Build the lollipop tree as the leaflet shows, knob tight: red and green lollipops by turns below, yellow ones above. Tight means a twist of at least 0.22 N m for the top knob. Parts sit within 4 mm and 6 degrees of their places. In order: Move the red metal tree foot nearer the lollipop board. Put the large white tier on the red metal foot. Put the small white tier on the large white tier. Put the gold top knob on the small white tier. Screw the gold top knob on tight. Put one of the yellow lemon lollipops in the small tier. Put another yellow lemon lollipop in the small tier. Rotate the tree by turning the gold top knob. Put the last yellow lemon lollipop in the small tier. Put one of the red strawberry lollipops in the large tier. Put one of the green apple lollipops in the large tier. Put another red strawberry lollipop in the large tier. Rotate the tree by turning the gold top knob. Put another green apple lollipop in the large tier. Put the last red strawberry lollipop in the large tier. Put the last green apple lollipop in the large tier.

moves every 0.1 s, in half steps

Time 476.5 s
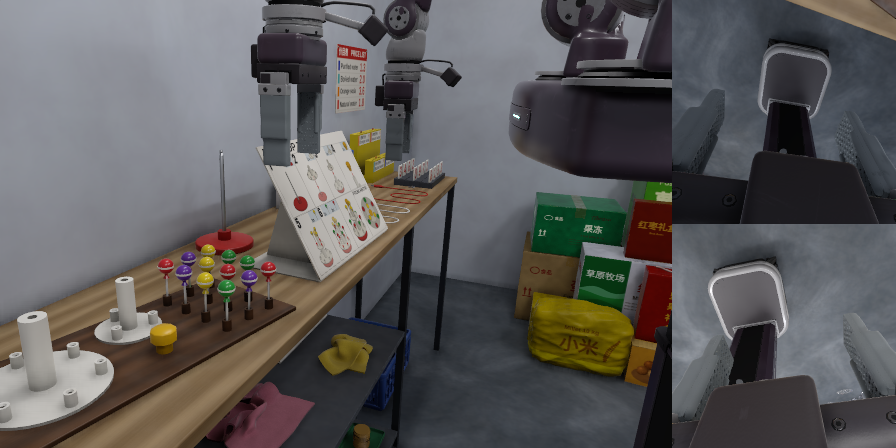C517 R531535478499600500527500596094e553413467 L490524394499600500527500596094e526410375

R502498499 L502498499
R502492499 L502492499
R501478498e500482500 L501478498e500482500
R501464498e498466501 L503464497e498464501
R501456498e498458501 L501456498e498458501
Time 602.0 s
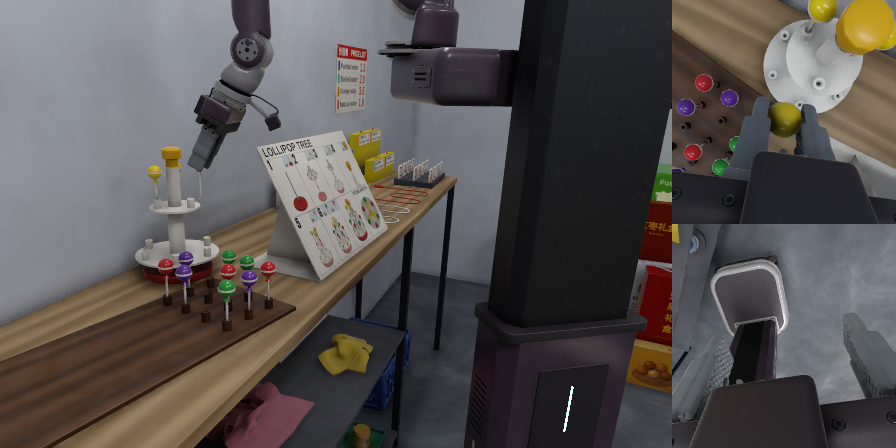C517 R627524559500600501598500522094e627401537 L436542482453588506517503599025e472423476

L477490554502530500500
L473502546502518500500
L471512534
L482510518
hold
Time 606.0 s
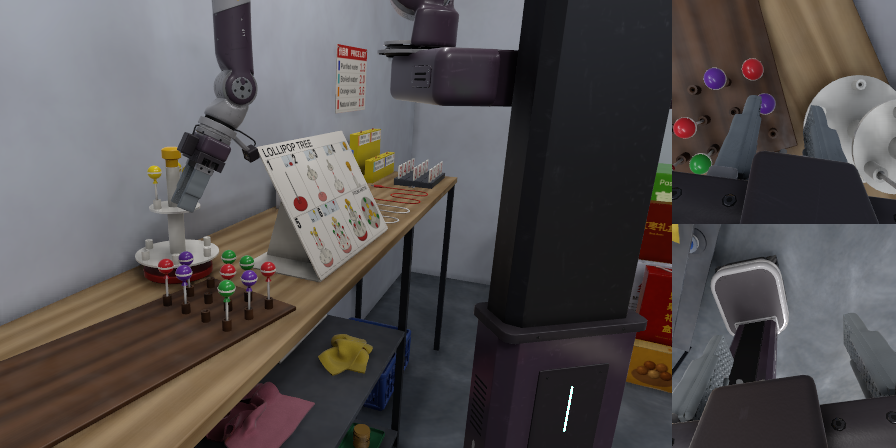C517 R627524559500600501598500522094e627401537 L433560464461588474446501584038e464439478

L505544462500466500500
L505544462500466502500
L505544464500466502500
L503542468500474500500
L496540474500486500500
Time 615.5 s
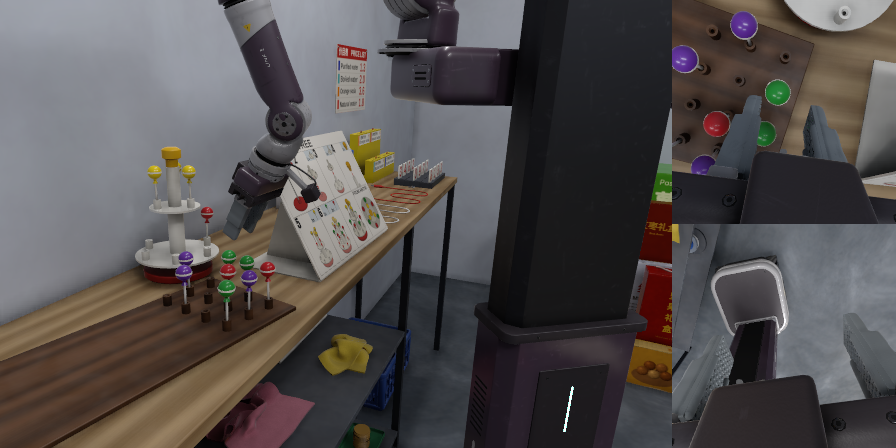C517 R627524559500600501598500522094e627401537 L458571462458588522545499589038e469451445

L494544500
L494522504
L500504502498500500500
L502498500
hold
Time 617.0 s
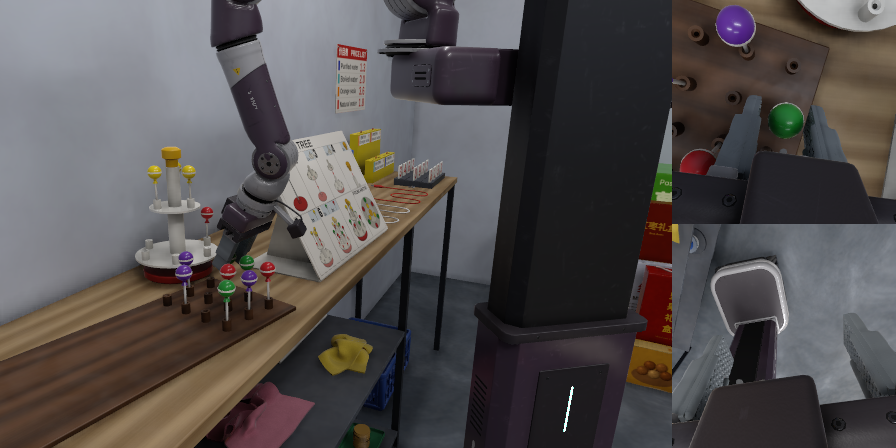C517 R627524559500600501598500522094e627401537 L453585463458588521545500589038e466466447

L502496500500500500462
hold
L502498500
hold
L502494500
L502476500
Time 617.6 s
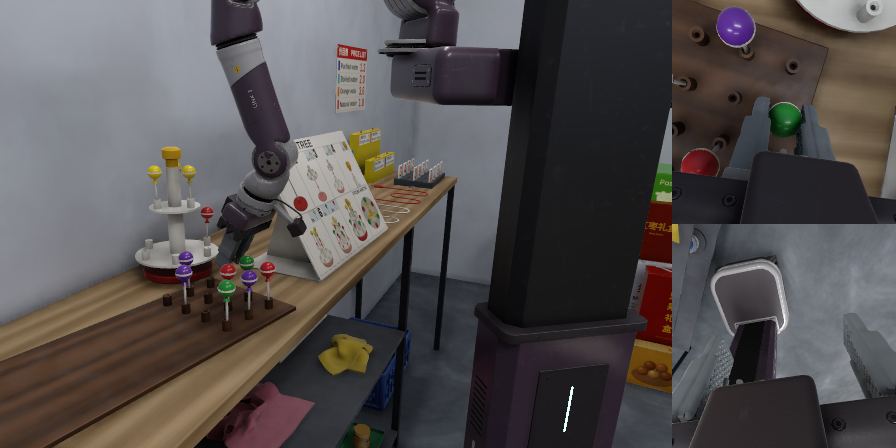C517 R627524559500600501598500522094e627401537 L453585463458588521545500589025e466466447

L502454500
L502436500
L500424502
L494420518
L483428536502500498500
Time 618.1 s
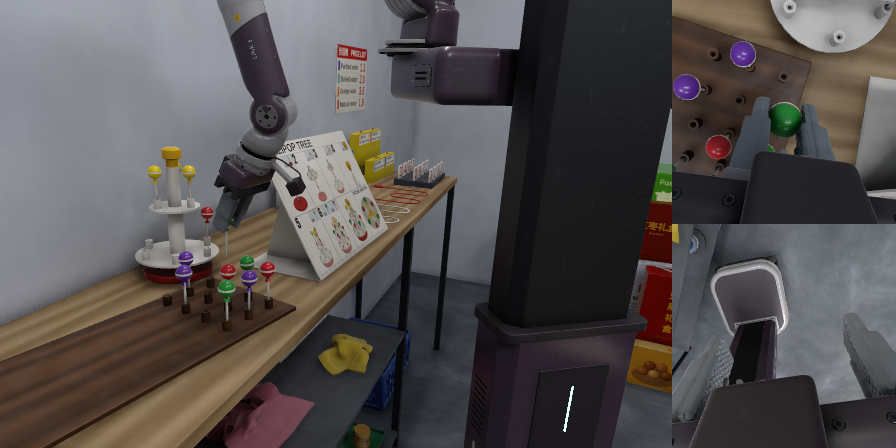C517 R627524558500600501598500522094e627401537 L452565466458588521545500589025e467448450

L469464561502498496500
L459502579
L457520579502500498500
L461522567
L469518549502500500500
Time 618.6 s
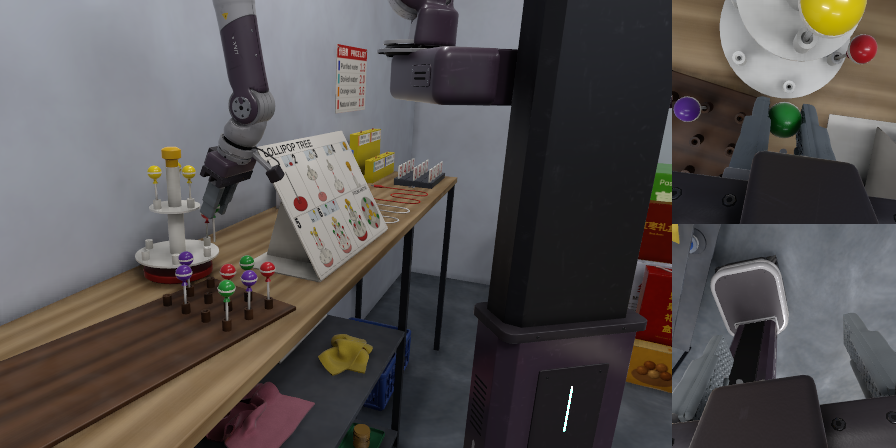C517 R627524559500600501598500522094e627401537 L441567485460589522544498590025e464446471

L477516536
L488510518
hold
hold
hold
L494498500
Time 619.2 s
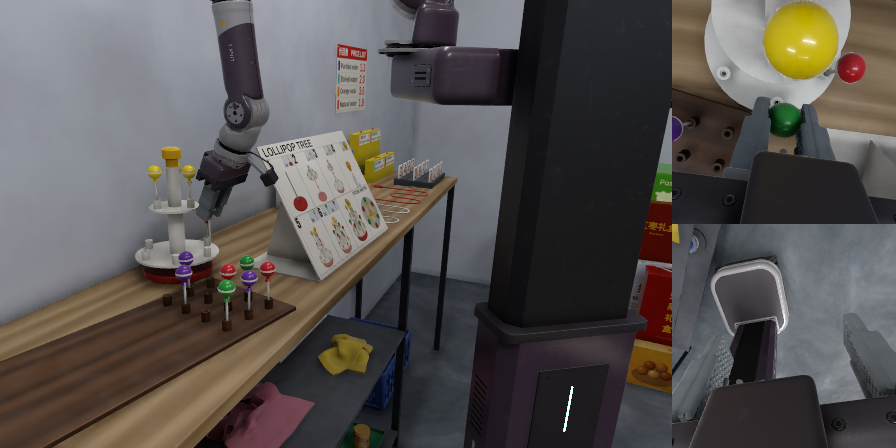C517 R627524559500600501598500522094e627401537 L438569489460589522544497590025e463448476

L490502500
L494506500
L498510500
L500514498
L502518498
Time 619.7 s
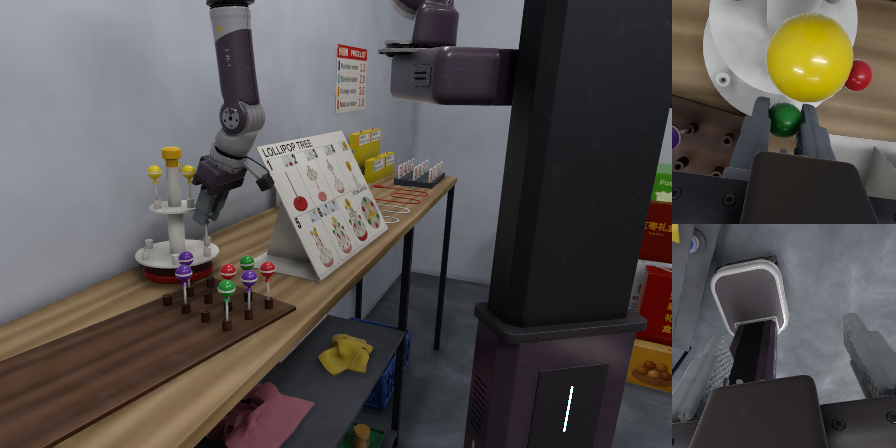C517 R627524559500600501598500522094e627401537 L436572489460589522544497590025e463451476

L502520498
L504520498
L504510498
hold
hold
L502498498500498500513
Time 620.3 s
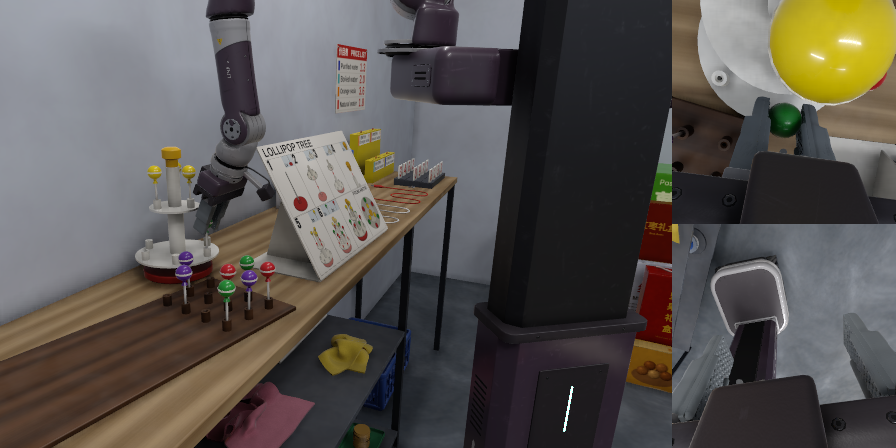C517 R627524559500600501598500522094e627401537 L436576489460589522544497590025e462455476

hold
hold
hold
hold
hold
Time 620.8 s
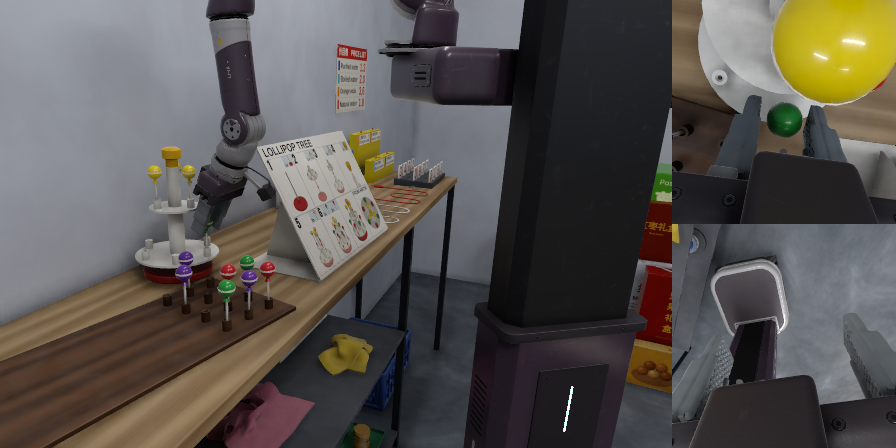C517 R627524559500600501598500522094e627401537 L436576489460589522543497590038e462455476

hold
L502498500
L506488498
L514468494
L524456480
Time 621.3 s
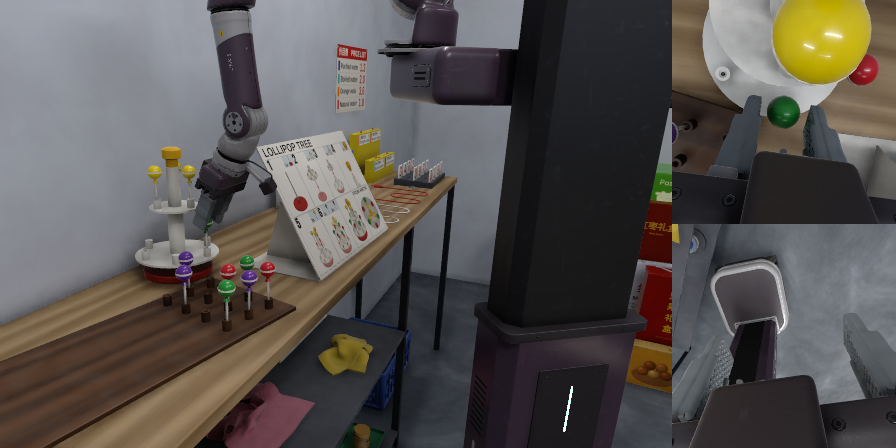C517 R627524559500600501598500522094e627401537 L438572488460589522543497590038e463452476

L533458465
L541474445
Re500502500 L545494425498498502500e499500424
L547506413
L548508411
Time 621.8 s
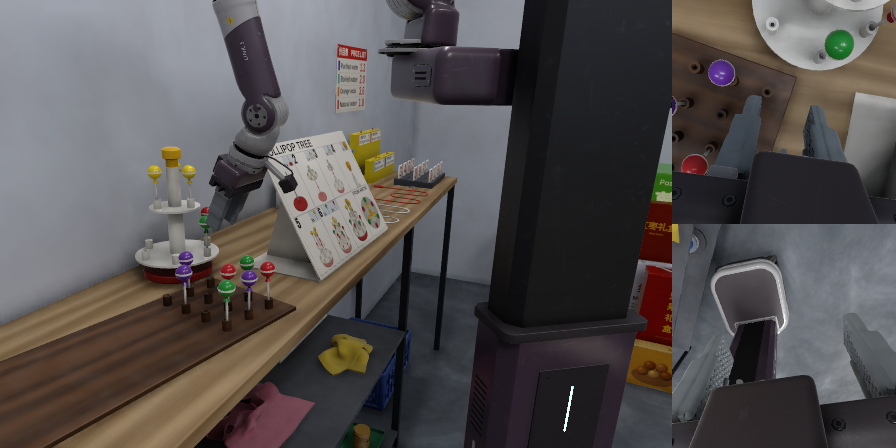C517 R627524559500600501598500522094e627401537 L448568472459589521543498590038e464448458

L545508413500498502500
L547508413500496502500
L547508415
L545508419498498500500
L531516439498498500500
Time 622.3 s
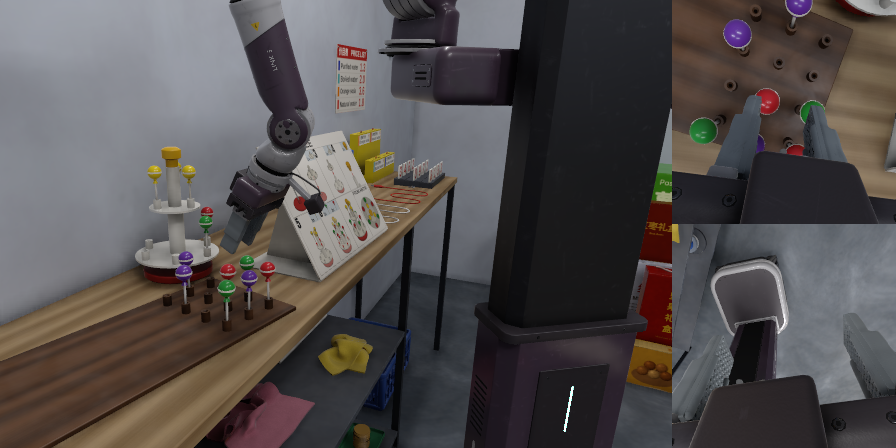C517 R627524558500600501598500522094e627401537 L461571446457588520541499591038e475452429

L509528470
L496528492498498500500
L494514500
hold
hold
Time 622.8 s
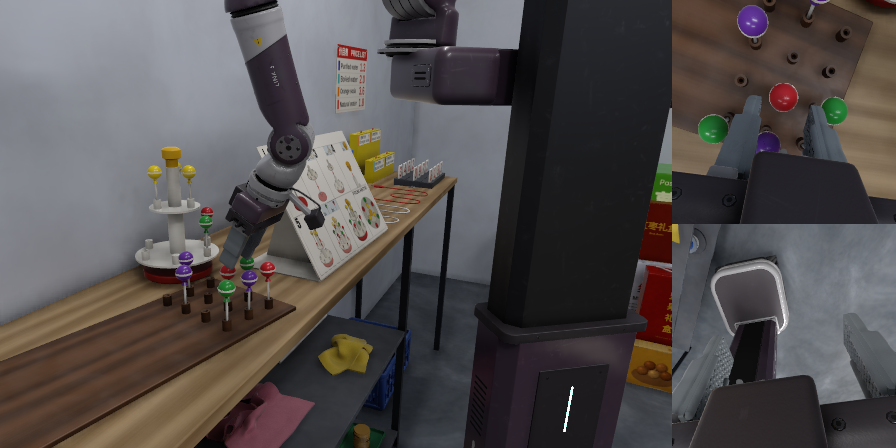C517 R627524559500600501598500522094e627401537 L460576444457588519540500592038e476457426

hold
L498510502
L492524504
L490530504
L488528506
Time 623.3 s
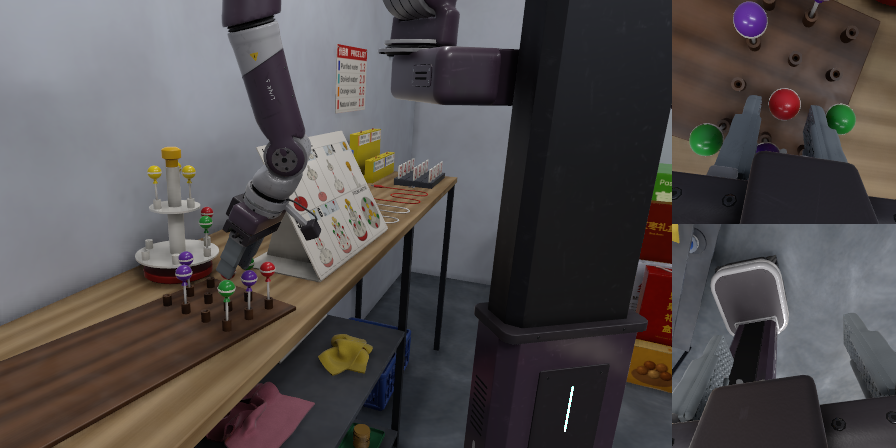C517 R627524559500600501598500522094e627401537 L459580444457588519540500592038e475461427

L488524506
L492520504
L498510504
hold
L502498500
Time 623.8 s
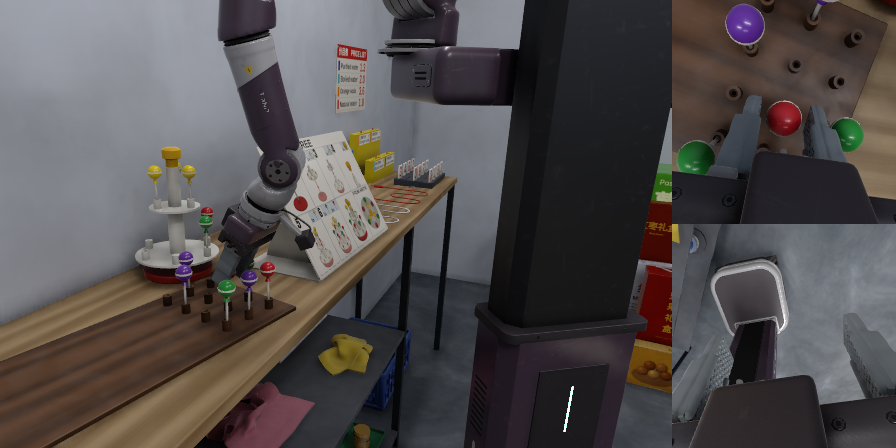C517 R627524559500600501598500522094e627401537 L457585446457588519540500592038e473466429

L502498500500500500462
hold
hold
hold
L502494500
L502476500
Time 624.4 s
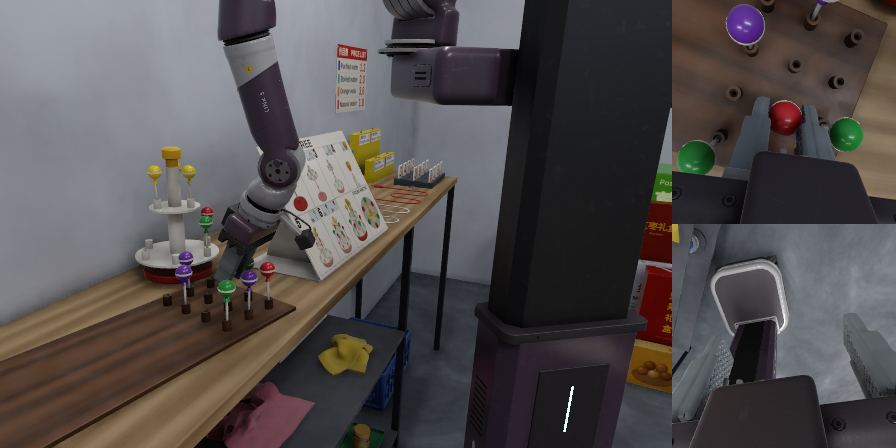C517 R627524559500600501598500522094e627401537 L457585446457588519540500592025e473465429

L502454500
L500432500
L498418502500502500500
L492414508500510500500
L482420518502518500500
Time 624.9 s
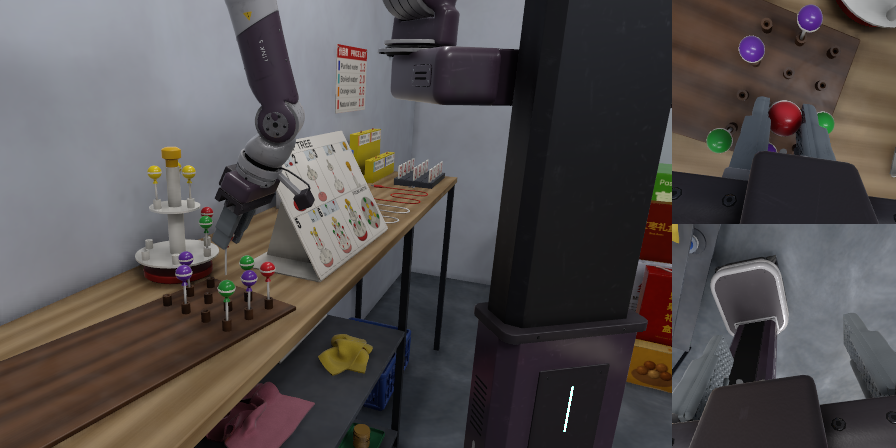C517 R627524559500600501598500522094e627401537 L456566446458588519543501590025e475446431

L472444528502526498500
L463468533500534498500
L459480535500538500500
L459488535500538500500
L461496535500538500500
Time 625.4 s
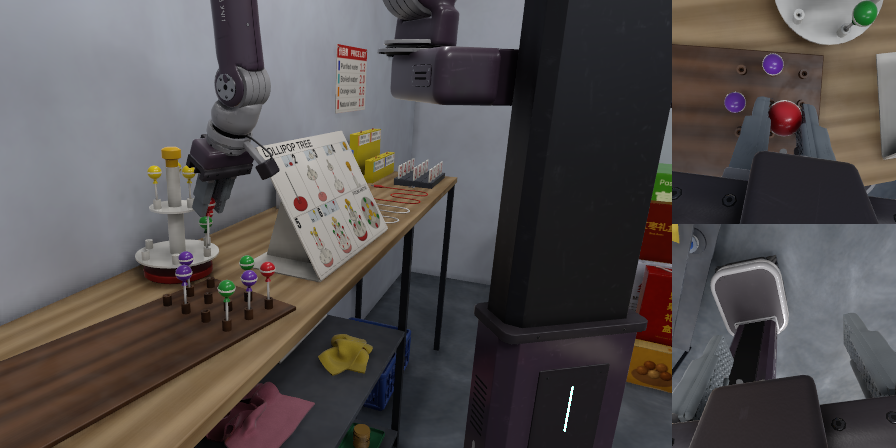C517 R627524559500600501598500522094e627401537 L446557455467589531568500573025e470437439

L463502535502538500500
L463508535502538500500
L463514533500538500500
L463520533500536500500
L463524533500536500500
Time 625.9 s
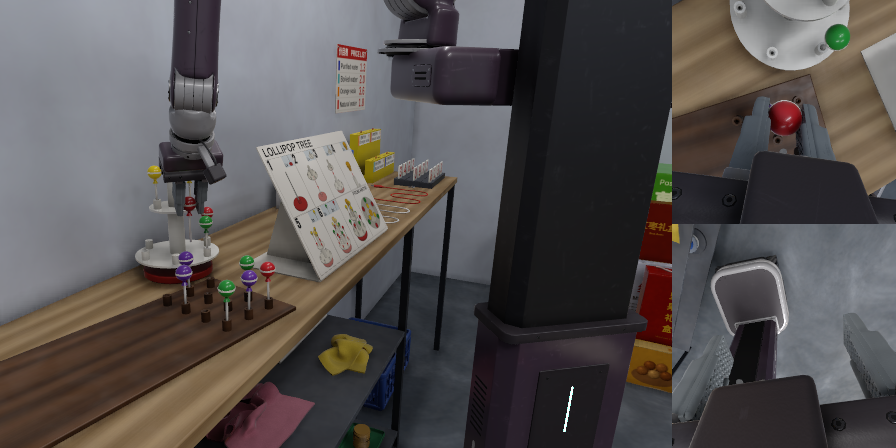C517 R627524559500600501598500522094e627401537 L435561465481589540590499544025e463442446

L463526535500534500500
L463526537500528500500
L467524537500516500500
L473520534
L486510520500500502500
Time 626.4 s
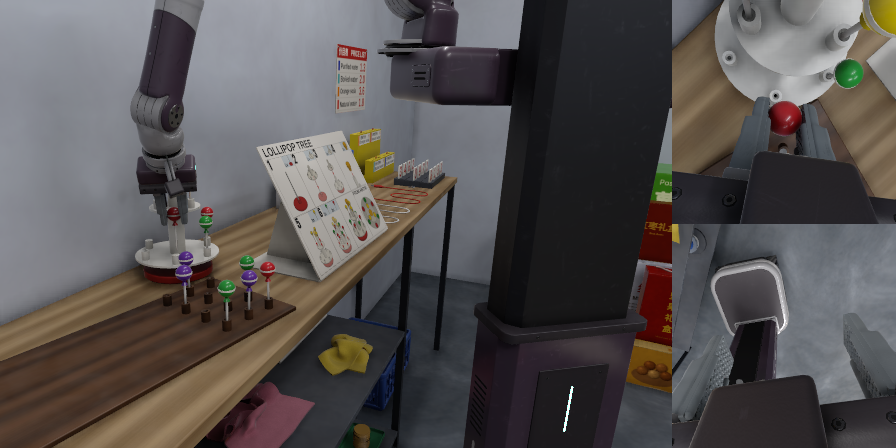C517 R627524559500600501598500522094e628401537 L425568475491590543597498524025e458453454

hold
hold
hold
L500500504
L498502508
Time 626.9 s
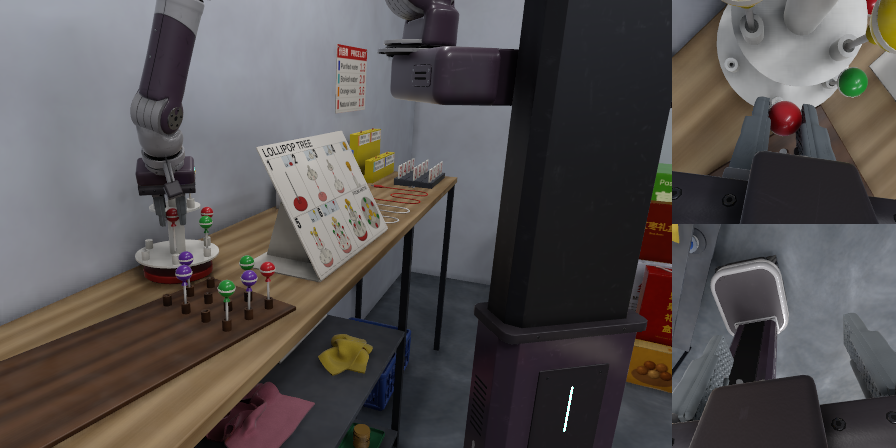C517 R627524559500600501598500522094e628401537 L425569476490590543597499525025e457453455

L500506506
L502510500
L504516498
L504518498
L502520500
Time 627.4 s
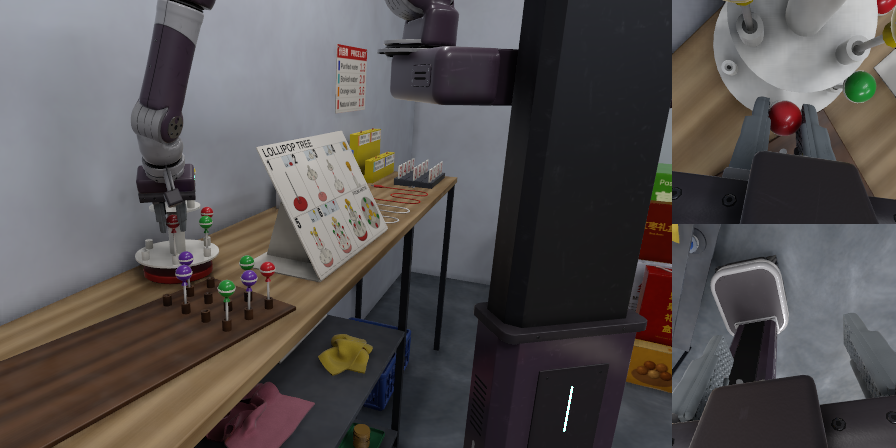C517 R627524559500600501598500522094e628401537 L425573477491590543597498524025e457457456

L502520500
L502512500
hold
hold
L502500498500500500513
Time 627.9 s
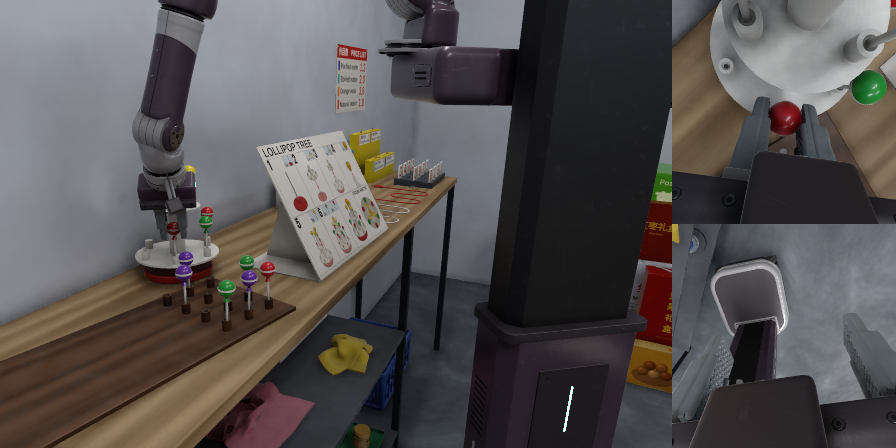C517 R627524559500600501598500522094e627401537 L425576477490590543597499525025e457460456

hold
hold
L502496500
L504484496
L506464486
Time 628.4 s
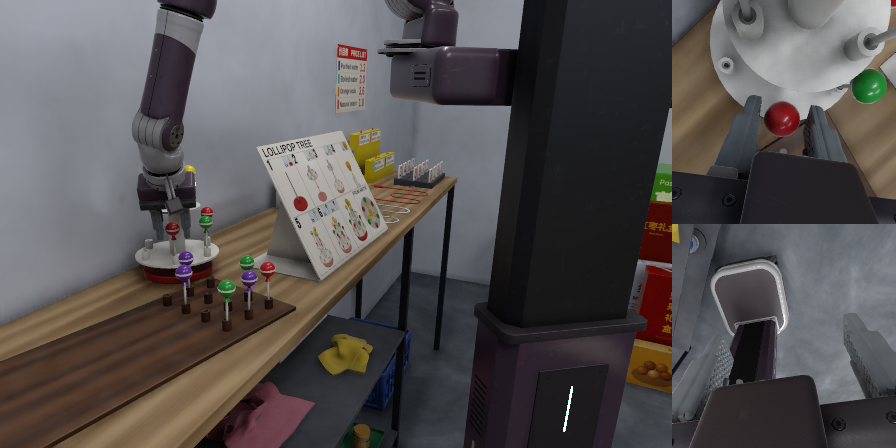C517 R627524559500600501598500522094e628401537 L424575476490590543597499525038e457459455

L506448482500496500512
L504438486500486500500
L502436494500476500500
L498442502500468498500
L496448510500466498500
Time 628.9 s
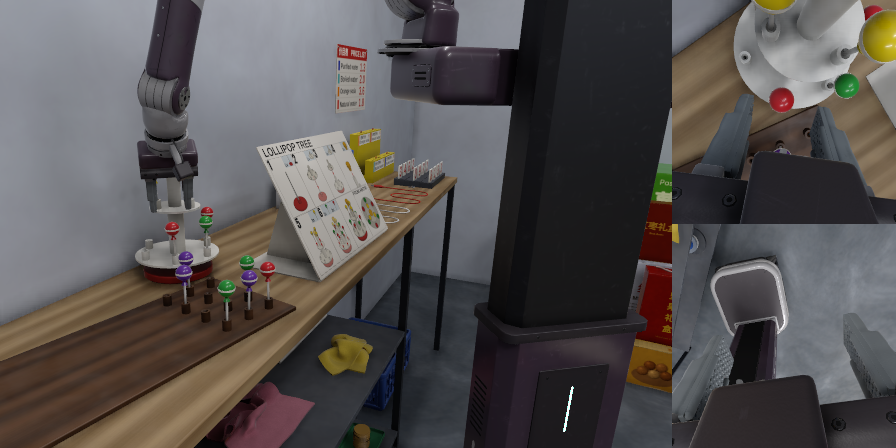C517 R627524559500600501598500522094e627401537 L425560474483590541591499541050e460443455

L496448512500464500500
L496448510500464500500
L496448508500464500500
L498452508500466500500
L498454508500468500500
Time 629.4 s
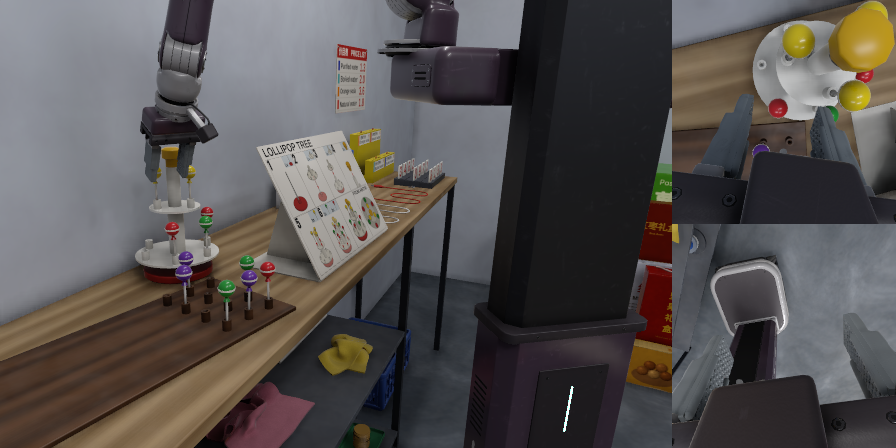C517 R627524559500600501598500522094e627401537 L423546477470590532572499570050e465429460

L498466506500476498500
L500484504
hold
hold
hold
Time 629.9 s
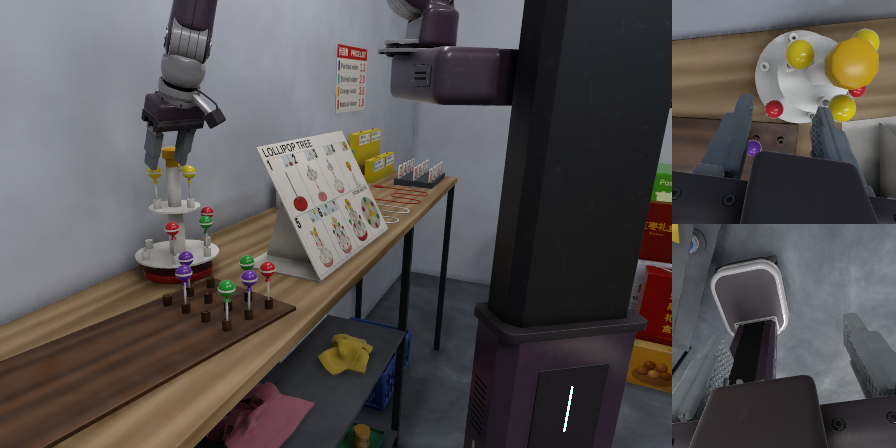C517 R627524559500600501598500522094e627401537 L422542478467590529564498577050e467425463

L500496498500498502500
L490496492498486500500
L474498482496464496500
L458496471494438494500
L451490467496416494500
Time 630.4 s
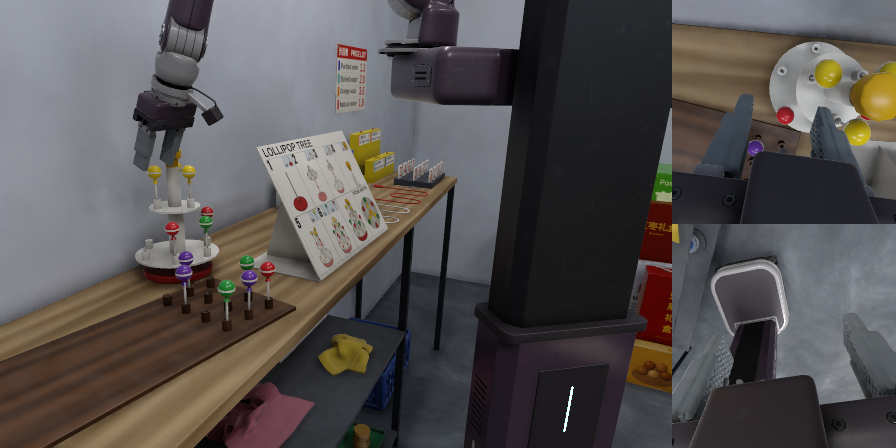C517 R627524559500600501598500522094e627401537 L418541475464591521548499588050e466425465

L459488469500398490500
L474484482506384488500
L492480504512376486500
L511480532518378482500
Re500500502 L529482559522386478500e507508542
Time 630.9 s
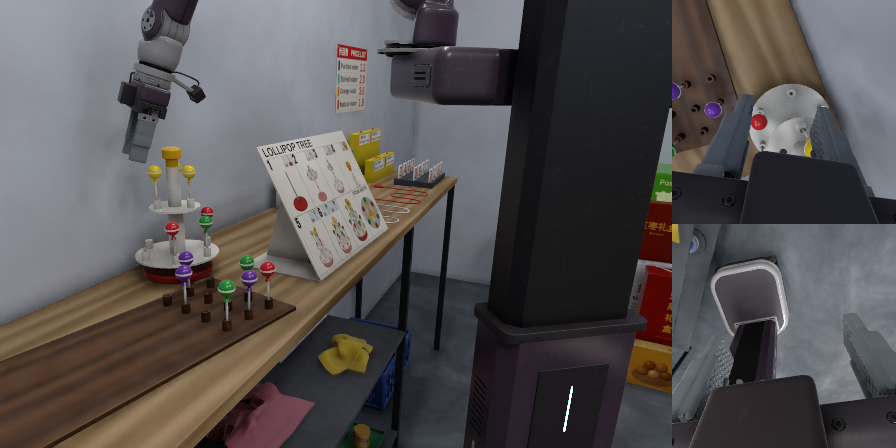C517 R627524559500600501598500522094e627401537 L411538473474596489438492578050e466426475

L539484577524398476500
L541482583524416476500
L535482575520438478500
L525488552516460484500
L514492524508482492500
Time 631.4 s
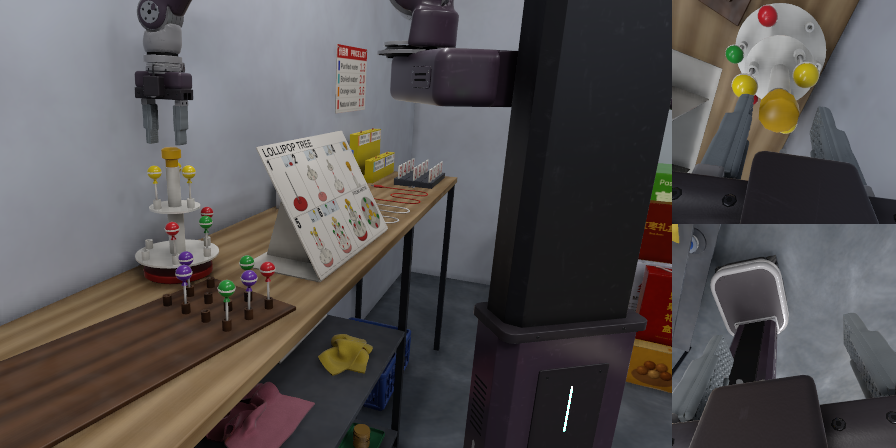C517 R627524559500600501598500522094e627401537 L420534493499600498402499517050e468426483

L506496506
L504498500502500500500
hold
hold
L502516498500502500500
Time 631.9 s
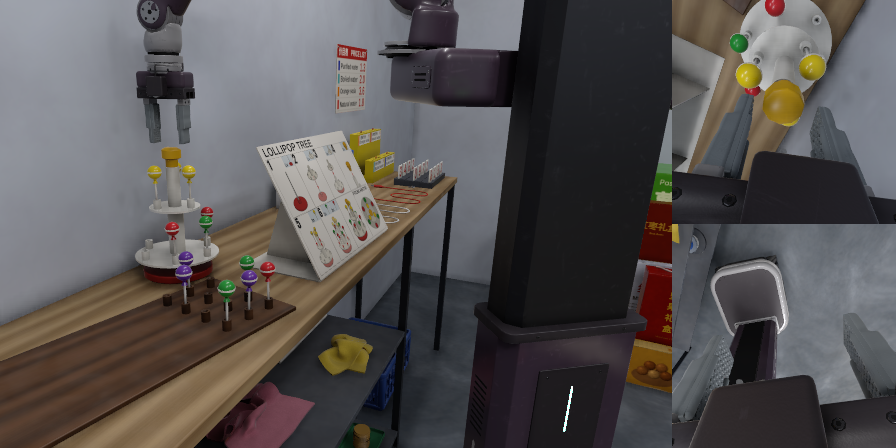C517 R627524559500600501598500522094e627401537 L420534494500600500401500515050e468426483

L502536498500504500500
L502542498
L502538498
L504522498
hold
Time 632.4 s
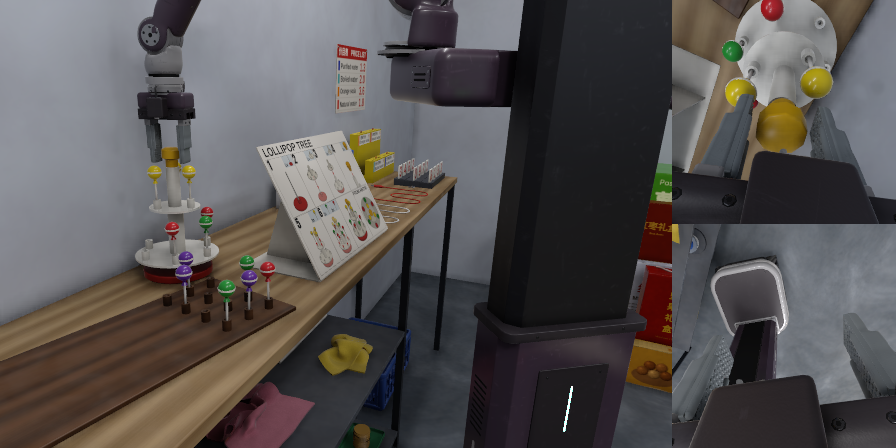C517 R627524559500600501598500522094e627401537 L420544494500600500401501517050e464433484

hold
L504496498502500502460
L502498498502500500460
L502498498500500500460
L502498498
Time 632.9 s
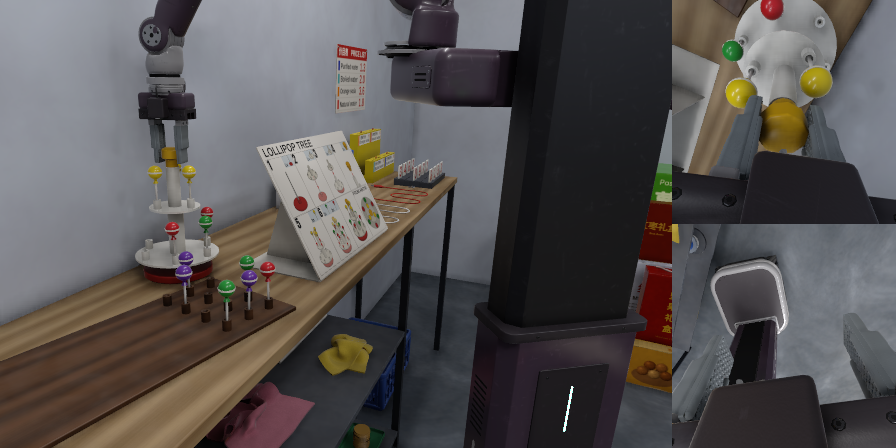C517 R627524559500600501598500522094e627401537 L420543494500600500401500517036e465433484

L502496498
L502488498
L502480498500502500500
L508478498500512500500
L514478498500524500500
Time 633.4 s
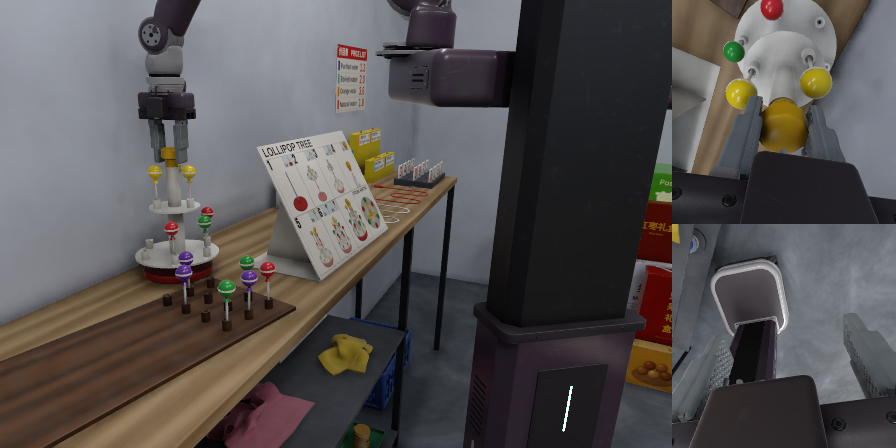C517 R626524559500600501598500522094e628401537 L420543494500600500402500521036e465432484

L514478500500528500500
L508478498500532498500
L504482498500548500500
L500472498502564502500
L500470498502582502500
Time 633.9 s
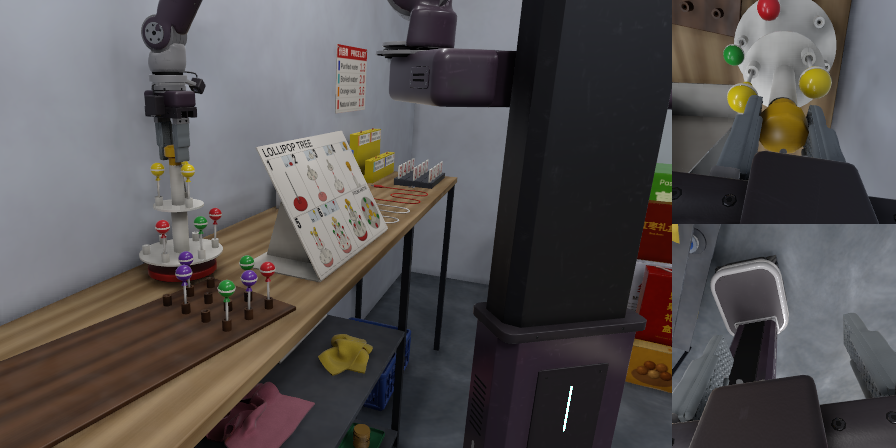C517 R627524559500600501598500522094e628401537 L422542494501600500416501555036e466431484

L504478498502594502500
L506486498500600500500
L504484498500600500500
L504482498500598500500
L504482496500598500500
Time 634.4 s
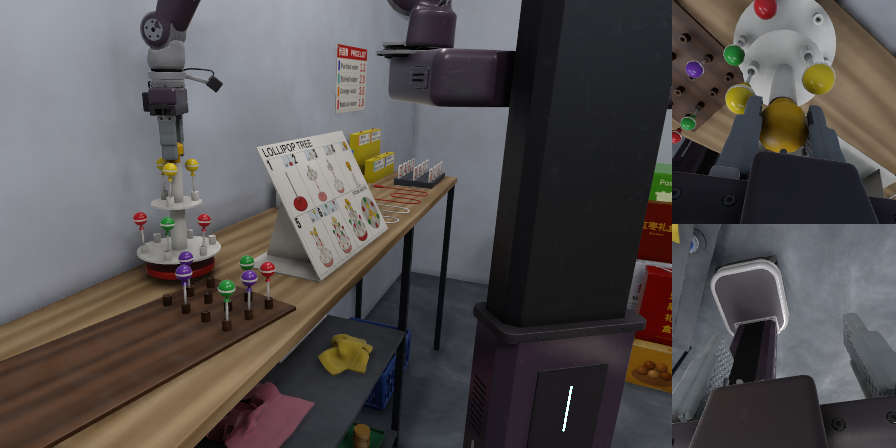C517 R627524559500600501598500522094e628401537 L421541494501600500505500600036e466430484

L504484496500598500500
L506484498500598500500
L506484498500600500500
L504482498500600500500
L504482498500600502500
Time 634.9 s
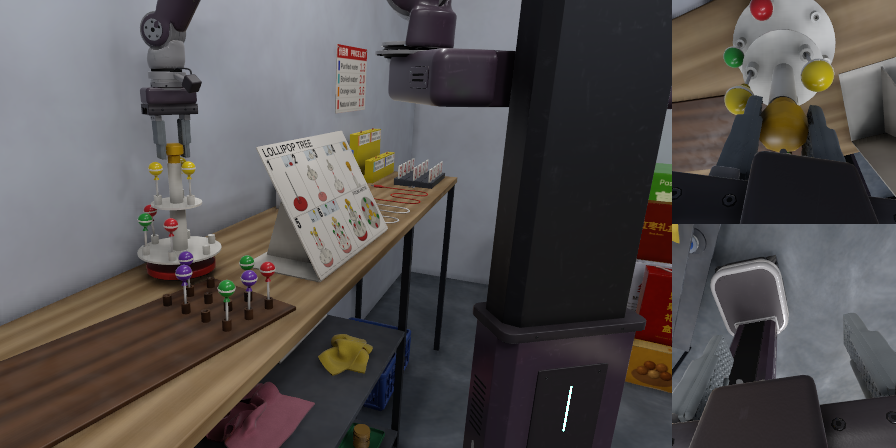C517 R627524559500600501598500522094e628401537 L421541494501600499586499551036e466431484

L504484498502596502500
L504484496502580500500
L504484496500560500500
L506484498500542500500
L504484498500528502500
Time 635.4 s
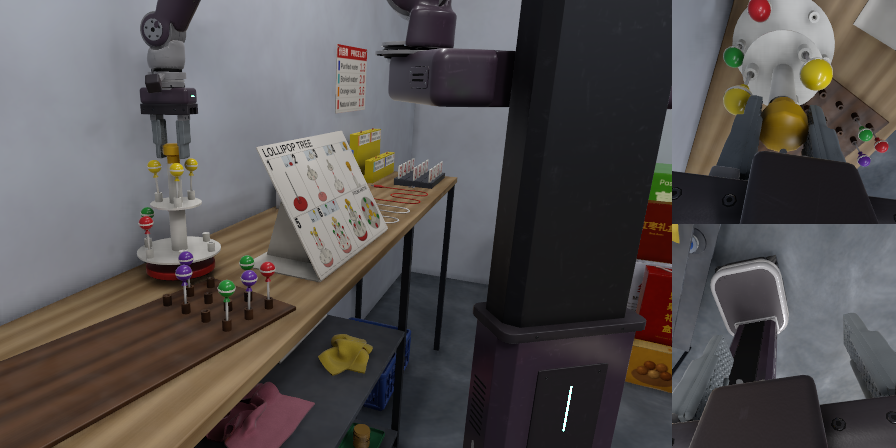C517 R627524559500600501598500522094e628401537 L421541494501600499598499483036e466431484

L504490498500516502500
L506510498500508500514
L506508498
hold
hold
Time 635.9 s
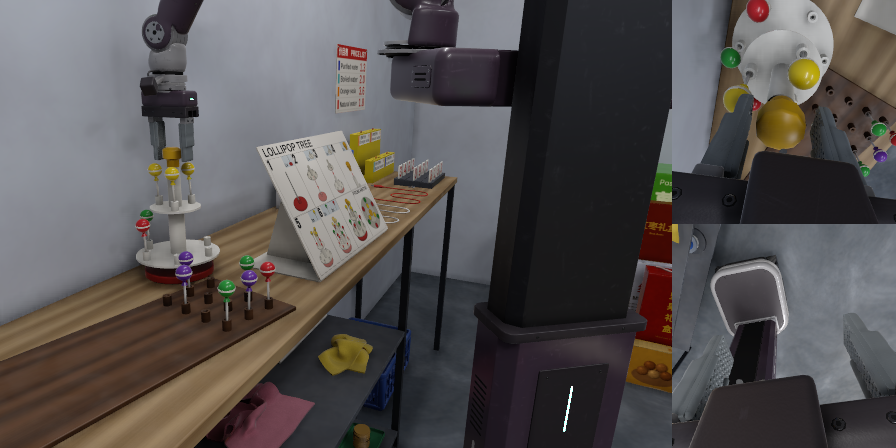C517 R628524559500600501598500522094e628401537 L421542494500600499597500474050e466432484

L504498498
L504478498
L504454498
L504442498
L506448498
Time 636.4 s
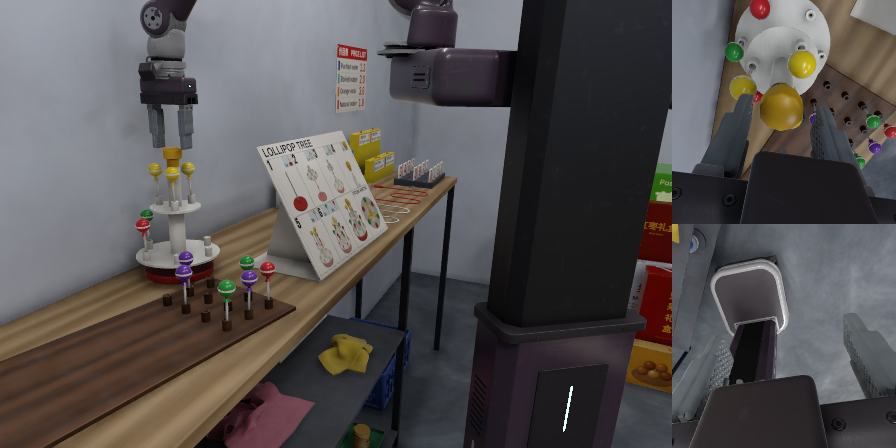C517 R627524559500600501598500522094e627401537 L421535494500600499597500475050e468426483

L504468498
hold
hold
hold
L518496486
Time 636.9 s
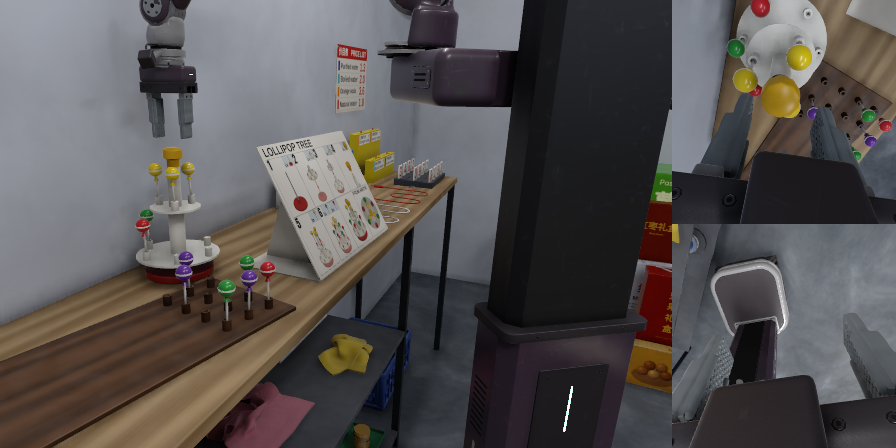C517 R627524559500600501598500522094e627401537 L421531494500600499597499475050e469424483

L538496475
L559496463
L571496453
L573496451
L569498453
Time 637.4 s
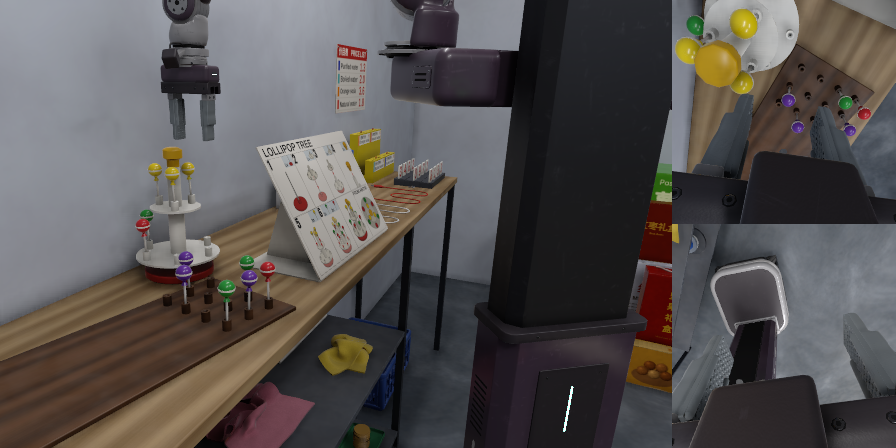C517 R627524559500600501598500522094e627401537 L434531485500600500597500475050e475416478

L557498461
L542498473
L524498486
hold
L502498498
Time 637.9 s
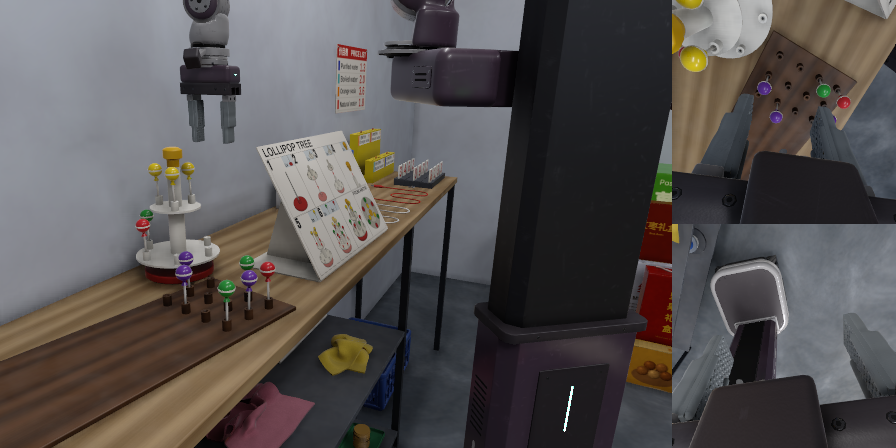C517 R627524559500600501598500522094e627401537 L445531477500600500597500475050e479412474

hold
hold
hold
L502498500500498500500
L502504502502492502500
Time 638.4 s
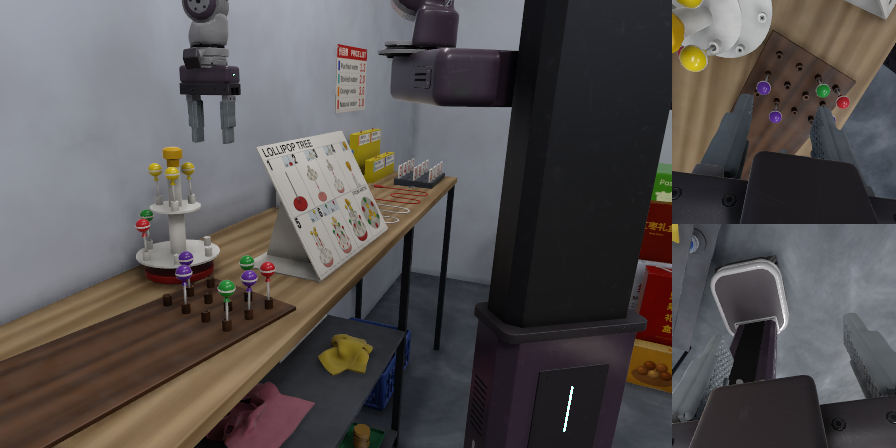C517 R627524559500600501598500522094e627401537 L445531478500600500597500476050e479413474

L502516504502478504500
Re500500498 L504530508504462504500e480516506
L504542512504448506500e474524508
L506552510504434508500e474534510
L510560508506420508500e474542508
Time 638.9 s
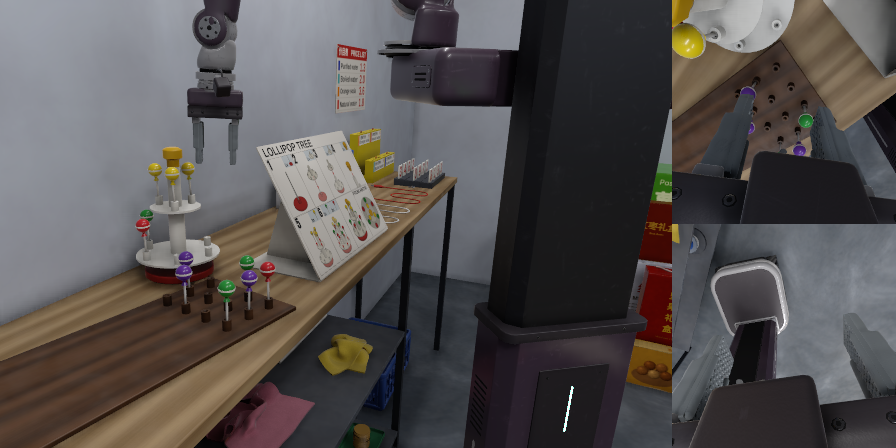C517 R627524559500600501598500522094e627401537 L446543480495600502597505524050e473418476

L514564504506410510500e474548510
L518568496504402512500e474554514
L522568488504394514500e474558514
L526566478502390516500e476562514
L533562471502392518500e478564514
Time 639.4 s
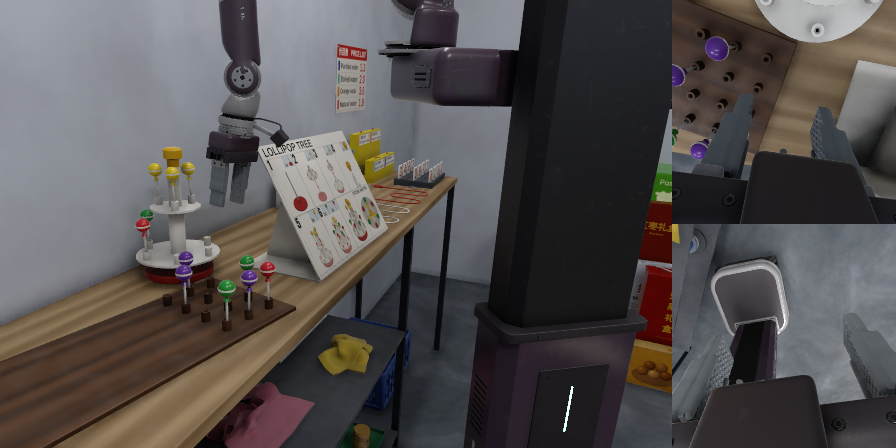C517 R627524559500600501598500522094e627401537 L451562478483598495533511594050e466434480

L539556461500396522500e482566514
L543548455498400524500e486566514
L543538451498408526500e490564514
L541528451496420528500e492558514
L541520453496432526500e494552514
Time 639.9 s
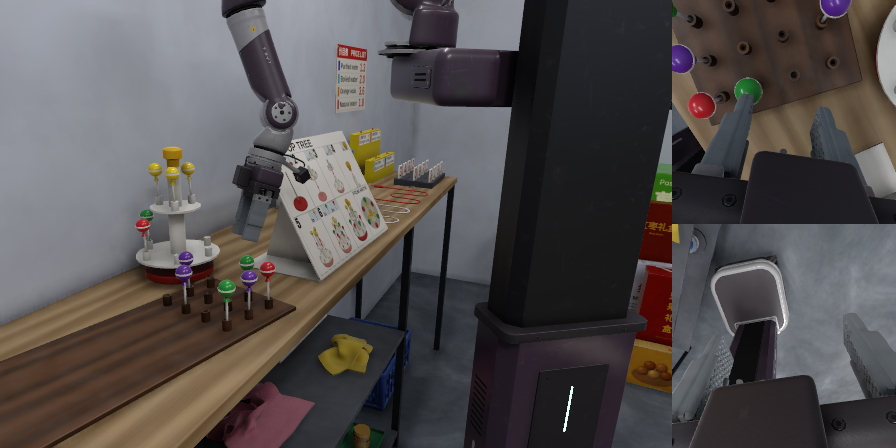C517 R627524559500600501598500522094e627401537 L460573467474594477453509588050e462451483

L535512459496444524500
L529506466496456522500
L522504474498470516500
L512500484498484510500
L506500494498494504500
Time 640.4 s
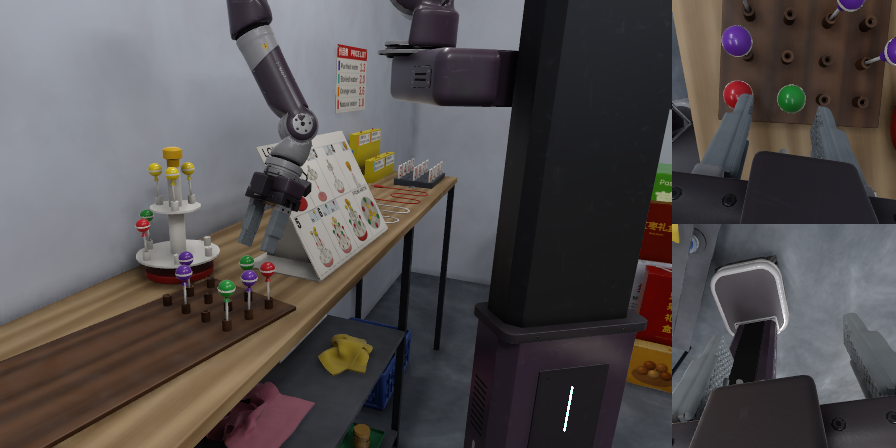C517 R627524559500600501598500522094e627401537 L467576459470588464424500565050e462459484

L504500498
hold
hold
L494510500
L488524500
L486528496
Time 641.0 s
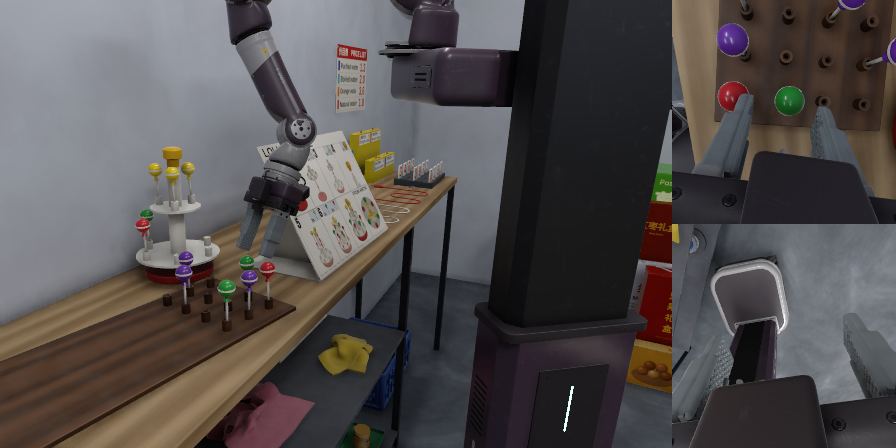C517 R627524559500600501598500522094e627401537 L465579459470588464423500564050e462462484

L488526494
L492524492
L494522490
L498512492
hold
